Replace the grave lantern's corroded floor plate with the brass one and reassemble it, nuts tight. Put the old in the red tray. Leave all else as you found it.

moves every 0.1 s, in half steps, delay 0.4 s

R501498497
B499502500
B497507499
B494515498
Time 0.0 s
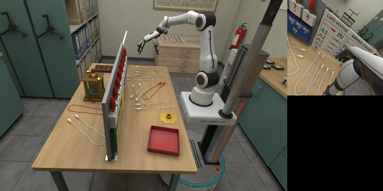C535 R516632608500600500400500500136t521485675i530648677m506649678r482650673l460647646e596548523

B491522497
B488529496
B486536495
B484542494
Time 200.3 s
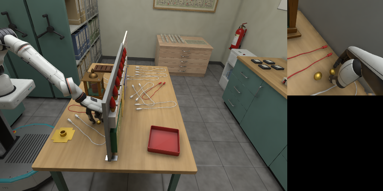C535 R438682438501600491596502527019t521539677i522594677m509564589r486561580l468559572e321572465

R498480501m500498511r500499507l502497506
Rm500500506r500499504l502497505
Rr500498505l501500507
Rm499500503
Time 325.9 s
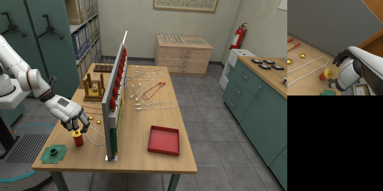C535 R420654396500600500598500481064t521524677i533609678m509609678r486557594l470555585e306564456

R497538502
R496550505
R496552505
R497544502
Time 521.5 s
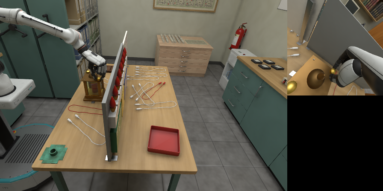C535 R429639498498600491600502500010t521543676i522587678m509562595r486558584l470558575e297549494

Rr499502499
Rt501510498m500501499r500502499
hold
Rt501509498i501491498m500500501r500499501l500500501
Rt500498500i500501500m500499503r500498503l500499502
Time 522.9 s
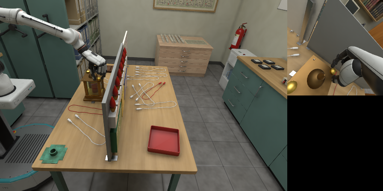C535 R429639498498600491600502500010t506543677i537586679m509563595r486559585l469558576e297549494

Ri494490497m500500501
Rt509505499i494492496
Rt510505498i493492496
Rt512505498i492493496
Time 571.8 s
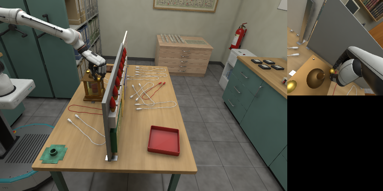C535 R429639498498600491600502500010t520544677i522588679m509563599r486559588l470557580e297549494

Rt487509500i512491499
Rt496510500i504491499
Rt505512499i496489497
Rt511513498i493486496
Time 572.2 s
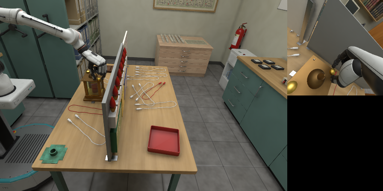C535 R429639498498600491600502500013t511542677i532589679m509563599r486559588l470557580e297549494

Rt511507499i493488496
Rt511506499i494489497
Rt511506499i494490496
Rt512506498i494491496
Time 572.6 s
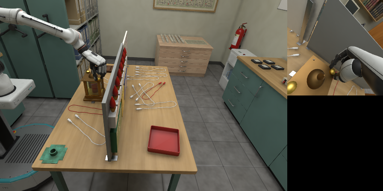C535 R429639498499600491600501500000t505553677i539581679m509563599r486559588l470557580e297549494

Rt513507498i493490496
Rt514508497i493490495
Rt514510497i493489495
Rt513511496i495488495
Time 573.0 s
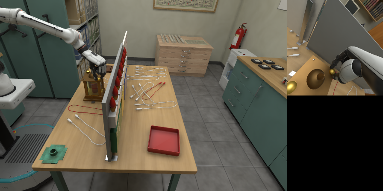C535 R429639498499600491600501500000t508551677i535582679m509563599r486559588l470557580e297549494

Rt512512497i497487496
Rt506498500i497500500
Rt505495500i499503500
Rt503494500i500504500
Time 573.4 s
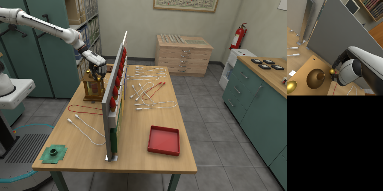C535 R429639498498600491600502500007t515547676i526586679m509563599r486559588l470557580e297549494

Rt498496500i504503500
Rt489500500i510500500
Rt484506500i515495500
Rt484509500i514492500
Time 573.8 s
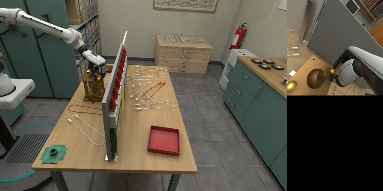C535 R429639498498600491600502500012t521542676i522589679m509563599r486559588l470557580e297549494

Rt492510500i507491499
Rt502511499i499489498
Rt509513499i494487497
Rt510512498i493486496
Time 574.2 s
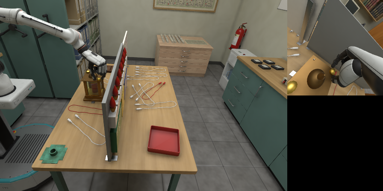C535 R429639498498600491600502500011t508543677i535588679m509563599r486559588l470557580e297549494

Rt511507500i495489497
Rt511506499i495490496
Rt512505499i494491496
Rt513506498i492491495
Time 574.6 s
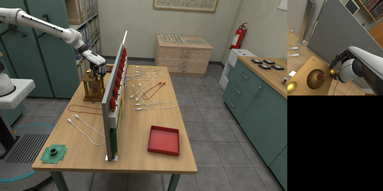C535 R429639498499600491600501500000t505553676i538581679m509563599r486559588l470557580e297549494

Rt514506497i492490495
Rt515508497i493489495
Rt515509497i494488496
Rt515511497i496488496
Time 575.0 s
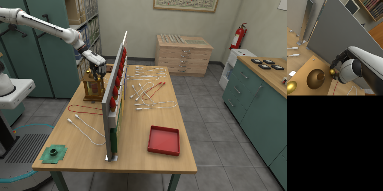C535 R429639498498600491600502500000t507552676i535582679m509563599r486559588l470557580e297549494

hold
Rt508495501i498503500
Rt507492501i499505500
Rt504493501i501505500
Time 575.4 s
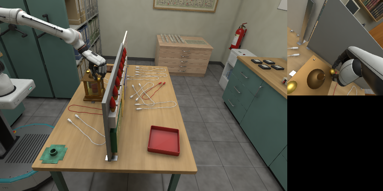C535 R429639498498600491600502500006t512547676i525586679m509563599r486559588l470557580e297549494

Rt494498500i507502500
Rt485504500i513497500
Rt483508500i515492500
Rt489509500i511491500
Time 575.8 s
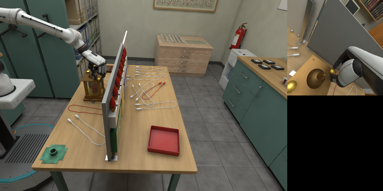C535 R429639498498600491600502500013t521542677i523590679m509563599r486559588l470557580e297549494

Rt499510500i503490499
Rt507512499i495488497
Rt510513498i492486496
Rt511507499i494489496
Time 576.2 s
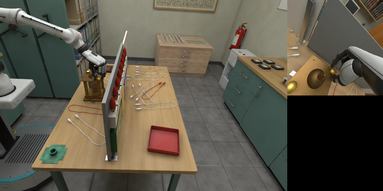C535 R429639498498600491600502500008t504545677i538586679m509563599r486559588l470557580e297549494

Ri495490496
Rt511506499i494490496
Rt512506498i493491496
Rt514507498i493491496
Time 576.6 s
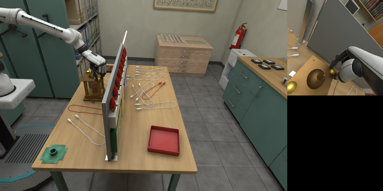C535 R429639498499600491600501500000t506553677i537581679m509563599r486559588l470557580e297549494

Rt516507497i493490495
Rt516508498i493489496
Rt516508498
Rt516509498i497488496
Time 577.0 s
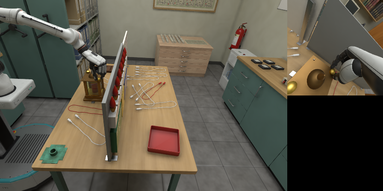C535 R429639498499600491600501500000t507551676i533583679m509563599r486559588l470557580e297549494

Rt510494501i497502500
Rt508491501i498505500
Rt507491501i500506500
Rt498496501i505503500
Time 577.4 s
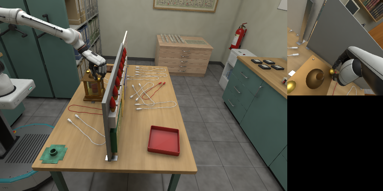C535 R429639497499600491600501500003t512550675i524585679m509563599r486559588l470557580e297549494

Rt489501500i512499500
Rt483506500i515494500
Rt485509500i513492500
Rt494510500i506491499
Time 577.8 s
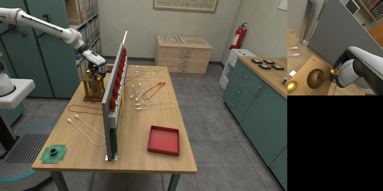C535 R429639498498600491600502500014t520541676i523590679m509563599r486559588l470557580e297549494

Rt504512499i498489498
Rt510513498i493487496
Rt512508500i493488497
Rt511506500i494489497
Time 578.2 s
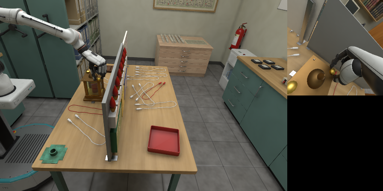C535 R429639498498600491600502500005t502547677i540584679m509563599r486559588l470557580e297549494

Rt511506499i495490496
Rt512506498i494491496
Rt514506497i493491495
Rt516506498i493491496
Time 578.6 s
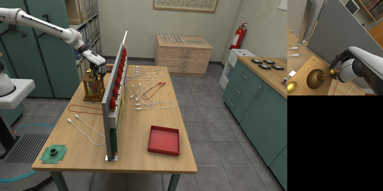C535 R429639498499600491600501500000t506553677i537581679m509563599r486559588l470557580e297549494

Rt516507498i493490496
Rt516508498i494489496
Rt515509498i495488496
Rt511508498i498488496
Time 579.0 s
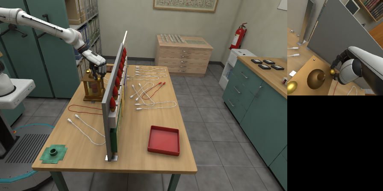C535 R429639498498600491600502500001t507551675i532584679m509563599r486559588l470557580e297549494

Rt508502499i499495498
Rt507493501i500504500
Rt507489501i500507500
hold
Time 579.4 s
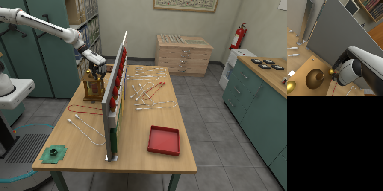C535 R429639497499600491600501500002t514550675i523584678m509563599r486559588l470557580e297549494

hold
hold
hold
hold
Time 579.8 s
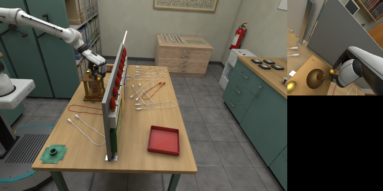C535 R429639498498600491600502500013t520542676i522589678m509563599r486559588l470557580e297549494

Rt500501500i499501500m500499504r500500503l500499502
Rt500501501m500498506r500498505l500498504
Rt500500501i499500500m499499505r500498505
Rt500504500i500495500
Rt500506500
Ri500495500m500501501
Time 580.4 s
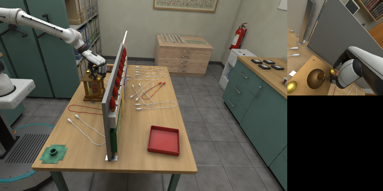C535 R429639498498600491600502500016t521540676i522592678m509562601r486559590l470557581e297549494

Rt500500499i500499500
Rt500504498i500495498m500500499r500500499
Rt501509497i501490497m500500495r500500496l501501497
Rt501512497i502488496l501501496
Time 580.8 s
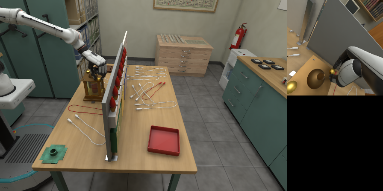C535 R429639498498600491600502500011t521543677i522589678m509561605r486557594l469555584e297549494

Rm500500495r500500496
Rm500500496r500500496l501501496
Rm500500496r500500496
Rm500500496r500501496l501501497
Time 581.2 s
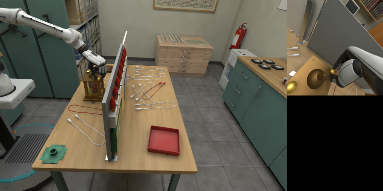C535 R429639498498600491600502500009t521544676i522587678m509562603r486557591l470556582e297549494

Rm500500496r500501496l500501497
Rm500500496r499501496l500501497
Rm500500496r499501496l500501497
Rm500500496l500501497
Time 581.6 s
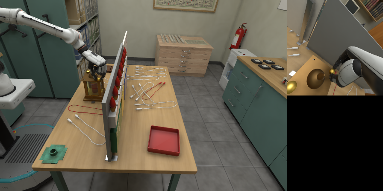C535 R429639498498600491600502500009t521544676i522587678m509562597r486557586l470557578e297549494

hold
Rm500501497r500502499l500501499
hold
hold
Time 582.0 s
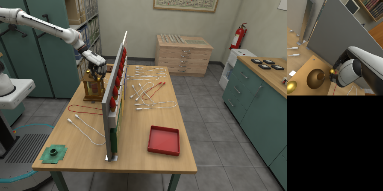C535 R429639498498600491600502500009t521544676i522587678m509562592r486558581l470559574e297549494

Rm500501500r499502499
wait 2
Ri501490497m500500501r500499501l500500501
Rt500498500i500502500m500499503r500499503l500499502
Rt499495500i501505500m500499504r500499504l501499503
Rt494496500i506503500m500500504l501499503
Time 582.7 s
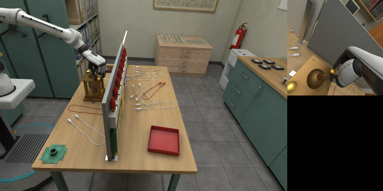C535 R429639498498600491600502500010t521544676i522587678m509564589r485561580l469560572e297549494

Rt487501500i512499500m500500503r500499503
Rt483507500i515493500m500500503l501500502
Rt486509500i513492500r500500502
Rt495510500i505491499m500500502r500500502l501500502
Rt505511499i497489498
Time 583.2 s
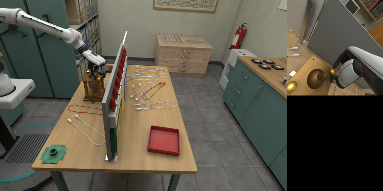C535 R429639498498600491600502500015t518540676i526591678m509563593r486560584l469559576e297549494

Rt511513498i493487496m500500501
Rt512507499i494490497m500500501r500500501
Ri495491497l500500501
Rt511506499i494491497m500500501
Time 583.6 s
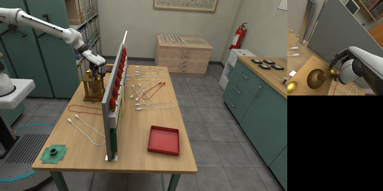C535 R429639498498600491600502500000t503551676i540581677m509563596r486559586l469558578e297549494

Rt512506498i493492496
Rt514506498i492492496m500500501
Rt516506498i493491496
Rt516507498i493490496r500500501
Rt516508498i494489496
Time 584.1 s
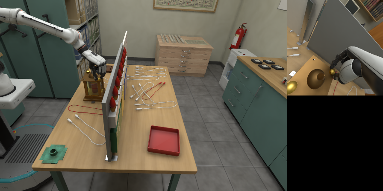C535 R429639498498600491600502500000t506553675i536581678m509563597r486559588l469558579e297549494

Rt514508497
Rt508493501i497505501
Rt506490501i498509501
Rt505489501i499511501
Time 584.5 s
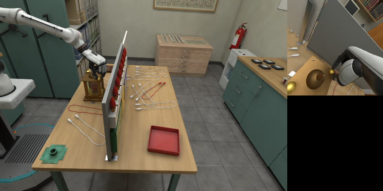C535 R430638498499600491600501500001t514551675i526583677m509563598r486559588l469558579e297549494

Rt498494501i502507501
Rt489499500i509501500
Rt482505500i515495500
Rt483509500i516491500
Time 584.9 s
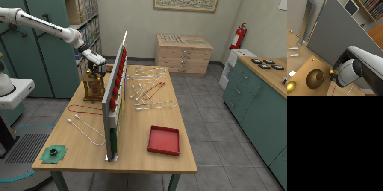C535 R429639498499600491600501500010t522544675i522587677m509563598r486559588l469558579e297549494

Rt490510500i509491499
Rt501511499i500490498
Rt509513499i494488497
Rt511512499i493487497
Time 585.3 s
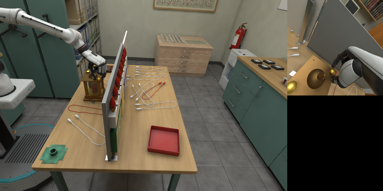C535 R429639498498600491600502500011t508543676i535588678m509563598r486559588l469558579e297549494

Rt511506500i495491498
Ri495491496
Rt512505499i495492496
Rt513506498i494492496
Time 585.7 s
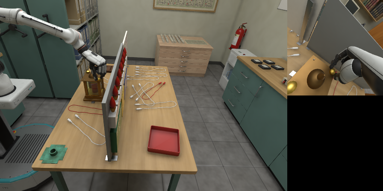C535 R429639498498600491600502500000t505553676i538580677m509563598r486559589l469558579e297549494

Rt514506498i493492496
Rt515506498i493491496
Rt515507498i493491496
Rt515507498
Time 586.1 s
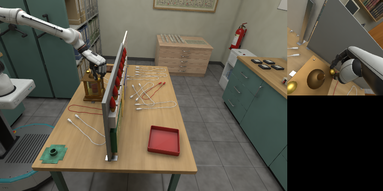C535 R429639498498600491600502500000t506553676i536581678m509563598r486559588l469558579e297549494

Ri497490496
Rt507504498i499493497
Rt505495500i500502499
Rt503489501i500509501
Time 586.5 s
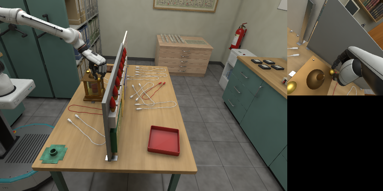C535 R429639498499600491600501500001t512551675i528584678m509563598r486559588l469558579e297549494

hold
Rt502494501i499506501
Rt503498500i498502500
Ri497500500
